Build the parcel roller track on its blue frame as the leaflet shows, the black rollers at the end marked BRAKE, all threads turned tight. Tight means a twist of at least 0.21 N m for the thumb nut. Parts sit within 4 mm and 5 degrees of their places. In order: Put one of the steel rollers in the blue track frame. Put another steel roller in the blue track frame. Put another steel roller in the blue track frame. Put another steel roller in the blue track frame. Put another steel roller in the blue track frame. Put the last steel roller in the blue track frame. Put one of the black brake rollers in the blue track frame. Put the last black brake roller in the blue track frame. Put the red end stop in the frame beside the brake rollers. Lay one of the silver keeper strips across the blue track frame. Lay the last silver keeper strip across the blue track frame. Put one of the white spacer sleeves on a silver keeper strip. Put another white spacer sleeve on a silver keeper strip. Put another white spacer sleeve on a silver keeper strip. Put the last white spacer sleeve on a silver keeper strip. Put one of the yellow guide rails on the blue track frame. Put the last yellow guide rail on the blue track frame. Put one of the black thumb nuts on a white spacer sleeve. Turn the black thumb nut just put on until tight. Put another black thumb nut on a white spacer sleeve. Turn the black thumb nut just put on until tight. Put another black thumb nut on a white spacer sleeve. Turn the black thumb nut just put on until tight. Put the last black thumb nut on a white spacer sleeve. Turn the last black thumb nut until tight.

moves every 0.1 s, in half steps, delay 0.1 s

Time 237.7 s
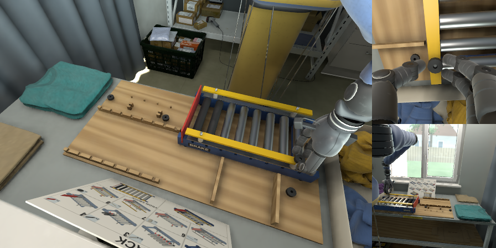C554 R585628313500600500535500594030t500473676i515525678m485526678e520474370

R504496502500398500500
R504498502500396500500e546464498
R505498504500396500500
R505496504499396502500
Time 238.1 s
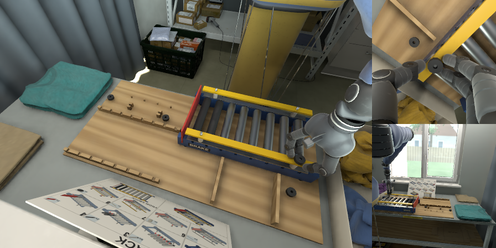C554 R586628313500600500448500586030t500473676i515525678m485526678e533462370

R503496503500398500500e552470500
R503498503500404500500e539480499
R501498503500408500500e516496498
R501498503500408500500e503506497
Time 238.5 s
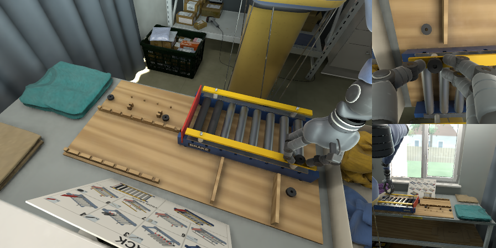C554 R586628313500600500403500526030t500473676i515525678m485526678e541457371

R501498503500408500500e494510498
R501496503500412500500e477520497
R501496503500422500500t500503500i500497500m500497500e460532496
R504498502499452502500t500504500i500495500m500496500e469530496
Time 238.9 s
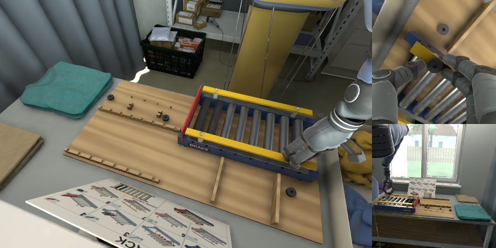C554 R586627313500600500409500459030t500473676i515525678m485526678e536459371

R504498502499484502500t500504500m500496500
R504496502500498500500t500504500i500495500m500496500
Rt500499500i500495500m500496500
Rt500501500i500499500m500501500
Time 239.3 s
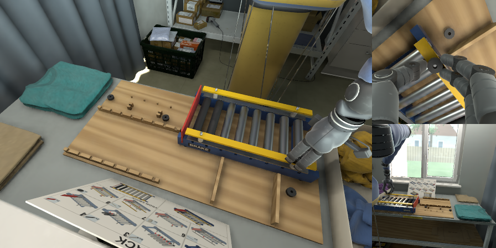C554 R586628314500600500416500446022t500476677i515521678m485522678e534461371

R502498501t500508497i500495498m500495498
Rt500516494i500488495m500489496
R504498502500504500500t500522491i500483493m500483494
R504498502500530500500e454548496
R503496499500564500500e406596497
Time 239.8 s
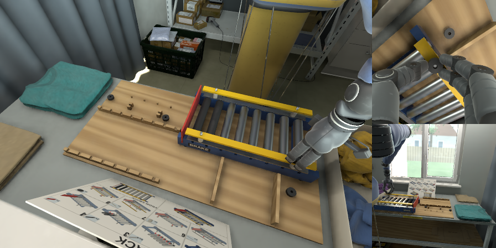C554 R586628314500600500411500455017t500480676i515519677m485520678e530464370

R500496500500584500500i500483494m500483494e409604500
R500496500500592500500i500484494
R500496500500596500500
R502496501500598500500
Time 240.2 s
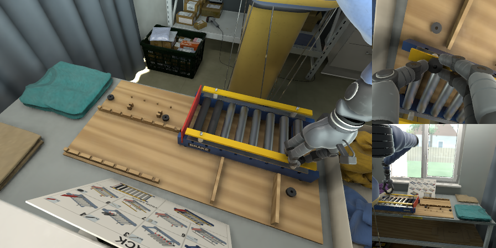C554 R586628313500600500402500522017t500479676i515518677m485519677e515481371

R502496501500600500500
R499496502500600500500
R499496502500596500500e481538503
R499496502499590502500
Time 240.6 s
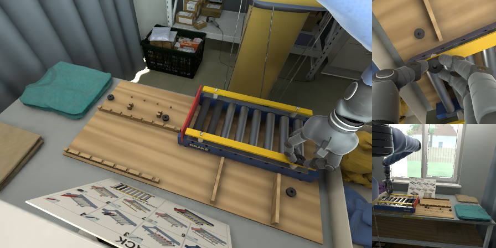C554 R586628313500600500444500583017t500479676i515517677m485519677e510490372

R501496503499586502500e488528502
R500496504500586500500e493518501
R500496504500592500500
R500496504500596500500
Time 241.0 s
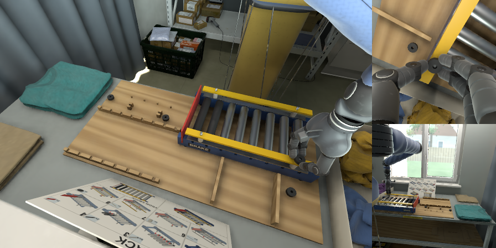C554 R585628313500600500510500600017t500478676i515517677m485519677e507496372

R500494504500596500500
R500494504500596500500e488538502
R502496505500598500500
R502496505500598500500e495534502
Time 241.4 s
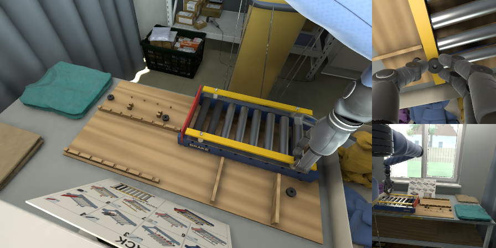C554 R585628313500600500575500566017t500479676i515517677m485519677e504505373

R502494505500598500500
R504496506500598500500
R505496504500596500500e499522502
R505496504500588500500e508474497
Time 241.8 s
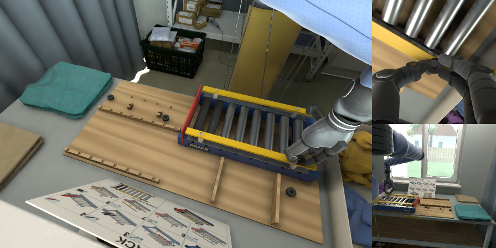C554 R585628314500600500600500497016t500479676i515517677m485519678e502511374

R505496504500580500500t500520491i500487495e515448489
R505496504500570500500e517450492
R506494502500558500500e513472495
R504496502500542500500
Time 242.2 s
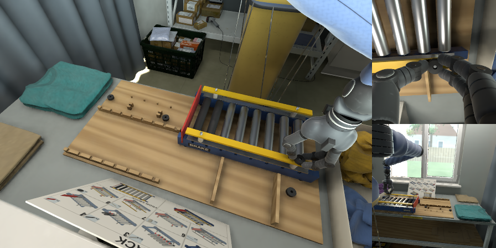C554 R585628314499600500587500451015t500480676i515516677m485519678e505502373

R504496502500526500500
R504494502500514500500
hold
hold
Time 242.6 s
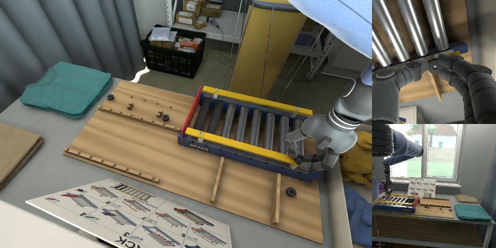C554 R585628314499600500577500437015t500480676i515515677m485520678e505502373

R504496502500528500500
R504496502500554500500e503498497
R504496502500552500500i500489496m500483493
R504496500500538500500e508490497
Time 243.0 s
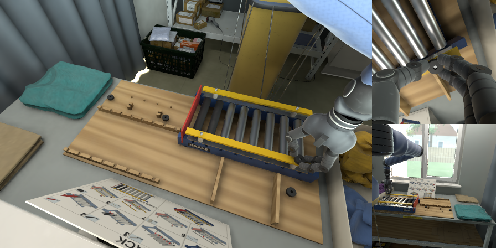C554 R586628314499600500557500418015t500480676i515515677m485520678e505502373

R504494500500526500500
R504496500500518500500
hold
R502494501498506499500
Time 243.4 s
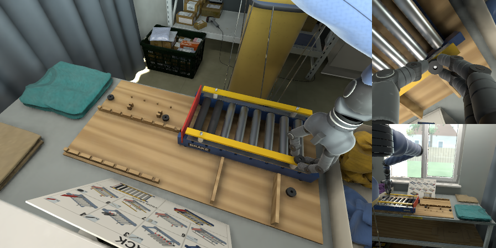C554 R586628314500600500546500411015t500479676i515515677m485520678e506500373

hold
hold
R504496500500526500500
R504496500500546500500
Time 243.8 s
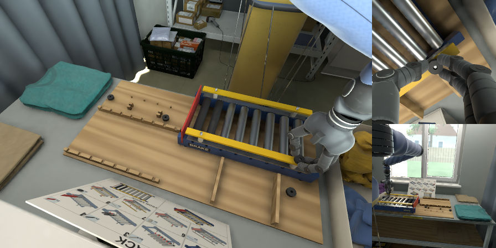C554 R586628314500600500543500410015t500480676i515515677m485520678e505501373

R504496500500544500500
R503496499500534500500i500491496m500481492
R501496498500524500500e501506498
R499496497500516500500i500494497m500479492
